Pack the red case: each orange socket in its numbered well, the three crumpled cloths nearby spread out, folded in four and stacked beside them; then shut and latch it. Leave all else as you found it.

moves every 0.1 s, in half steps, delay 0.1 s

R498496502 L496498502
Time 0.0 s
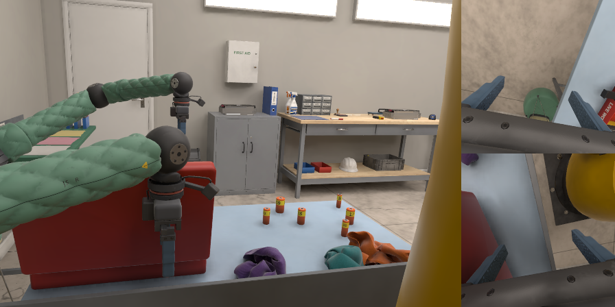C513 R473589403500600500523500403110e373553327 L453564597500600500523500403110e343529659

R500496492
R502496478
R502492464
R499484450 L498496500
R495472448
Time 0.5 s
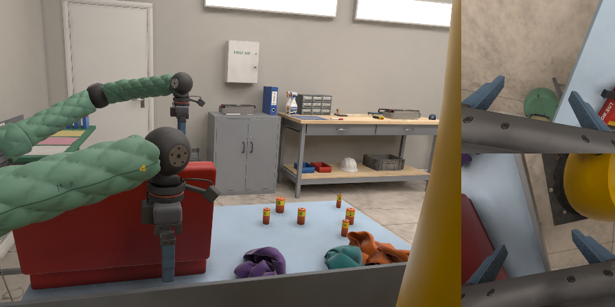C513 R474587394500600500523500403110e371555325 L453564597500600500523500403110e343529659

R487462452
R488466468
hold
hold
hold
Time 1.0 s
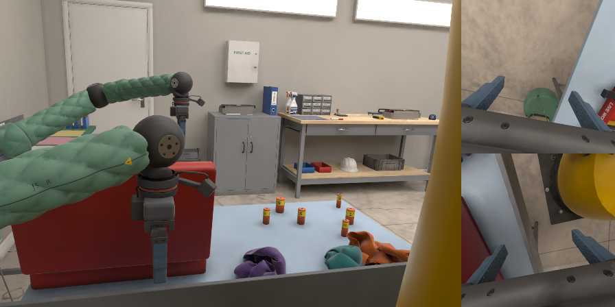C513 R473582388500600500523500403110e368556323 L453564597500600500523500403110e343529659

hold
hold
R496494500
R494492502
R494492504
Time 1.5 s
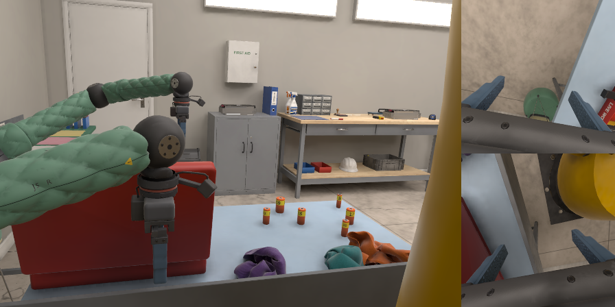C513 R472582388500600500523500403110e368556323 L453564597500600500523500403110e343529659

hold
hold
hold
R498494500e506488506 L498496502
R498488500e508482508 L496490502e512496494
R496478502e510478508 L496480502e512488494
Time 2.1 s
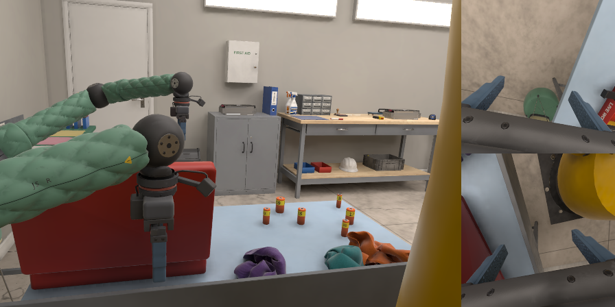C513 R472581388500600500523500403110e367555323 L453564597500600500523500403110e343528659

R496470502e510470508 L496472502e514478494
R496462502e510462506 L498464500e514470494
R498456502e510456508 L498458500e514464494
R498450502e512452508 L496452502e514460492
R498444502e512450508 L496446502e512458492
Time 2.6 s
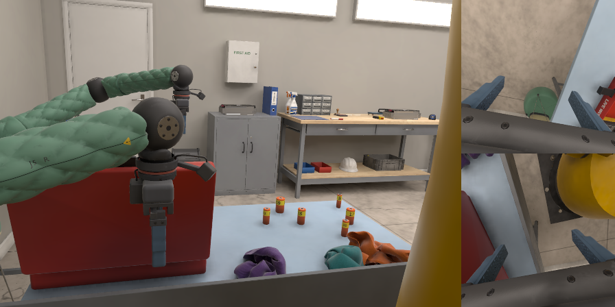C513 R472571388500600500523500403110e367545323 L453554597500600500523500403110e343519659

R496442502e512450508 L498444502e514458492
R496448500e512452508 L498450502e514460492
R498454500e510452508 L496454502e514462492
R498458502e510454508 L496458500e514464492
R496458502e512458508 L498460502e514466492
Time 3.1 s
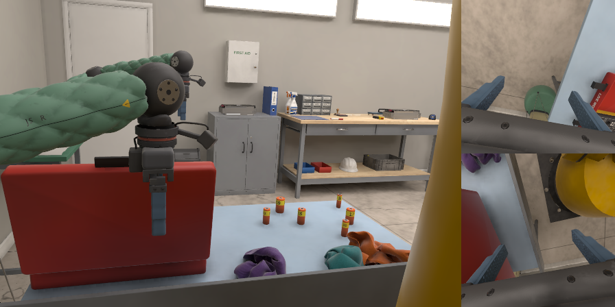C513 R472558388500600500523500403110e367533323 L453541597500600500523500403110e343507659

R496456502e512458508 L498458502e514464492
R498458502e512458508 L496460502e514466494
R498458502e512456508 L496458502e514464494
R496456502e510454508 L496456502e514460494
R496454502e510452508 L496456500e514460492
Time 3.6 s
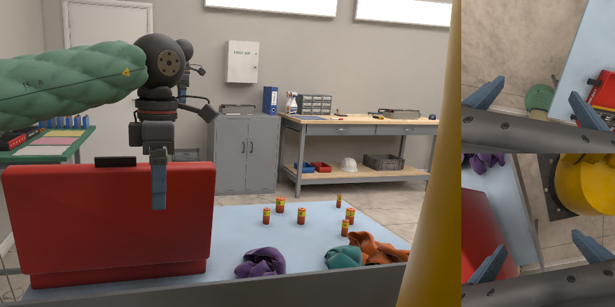C513 R472548388500600500523500403110e367522323 L453531597500600500523500403110e343495659

R496454500e512454508 L496456502e514464492
R498454502e512456508 L498456502e516464492
R498456502e512454508 L498456502e516464492
R498452502e512452508 L498454502e514460492
R496454502e512452508 L496456502e514462492
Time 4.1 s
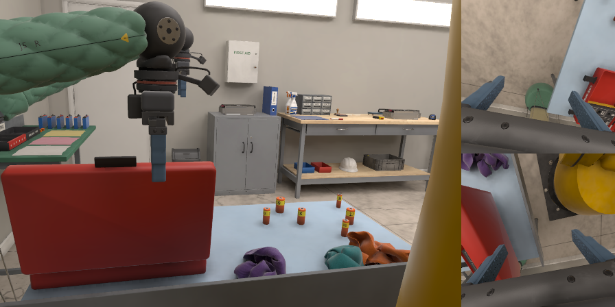C513 R472536388500600500523500403110e367511323 L453518597500600500523500403110e343484659

R496454502e512454508 L496456502e514462492
R496454502e512454508 L496456502e516462492
R496454502e512452508 L496456500e516462492
R496452502e512452508 L496454500e516462492
R496454502e512452508 L496456502e514462492
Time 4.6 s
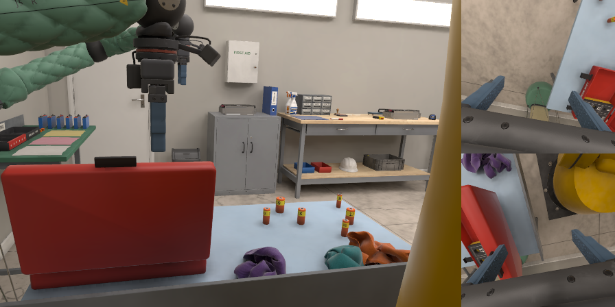C513 R472525388500600500523500403110e367499323 L453508597500600500523500403110e343473659

R498456502e512454508 L496456504e514462492
R498454502e514454510 L496456502e516464492
R496454502e512454508 L498454502e516462492
R496454502e512452508 L498456502e516460492
R496458500e512452508 L496458502e516462492
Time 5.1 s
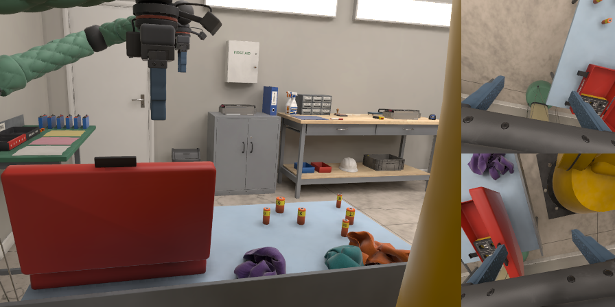C513 R472514388500600500523500403110e367488323 L453497597500600500523500403110e343461659

R496462502e512454508 L496464502e516464494
R496470502e512462508 L496472502e516472494
R498478502e512474510 L496480502e516484492
Re514486510 Le516496490
R498492502 L498494502
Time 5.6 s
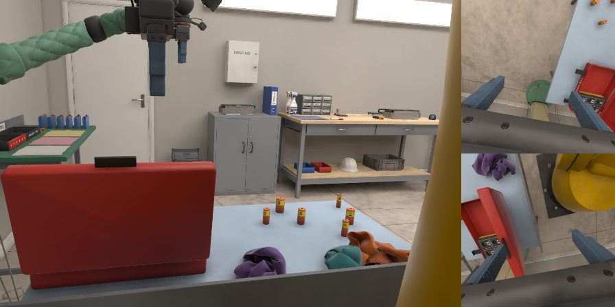C513 R472507388500600500523500403110e367481323 L453490597500600500523500403110e343454659

hold
hold
hold
E503500
E518501
